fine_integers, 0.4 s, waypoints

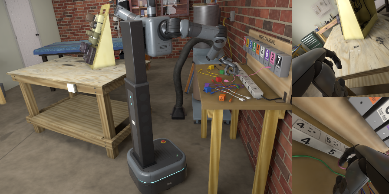R 618 -201 892, -6 -13 -99, 51 -86 8, 15, tips 17 25 107, 26 68 109, 6 44 75, -13 40 67. L 182 523 1061, -5 17 -98, 81 -56 -14, 14, tips 17 -25 108, 26 -67 109, 6 -44 75, -13 -40 66. Base. Camera -643 -1356 1438, 37 84 -39, 90 -43 -8
61822,-20130,89194,29256,7978,-1365,1467,1720,2470,10729,2586,6776,10910,560,4396,7498,-1309,4011,6674,18189,52334,106090,-26300,-13637,-464,1361,1726,-2540,10773,2582,-6736,10927,560,-4366,7458,-1311,-4027,6640,0,0,0

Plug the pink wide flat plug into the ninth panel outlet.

61206,-20329,93690,29399,8872,-861,1578,1712,2464,10720,2586,6784,10908,560,4398,7510,-1326,4058,6697,18188,52325,106096,-26300,-13636,-465,1442,1721,-2559,10769,2581,-6748,10932,560,-4441,7450,-1331,-4025,6650,1,0,-4
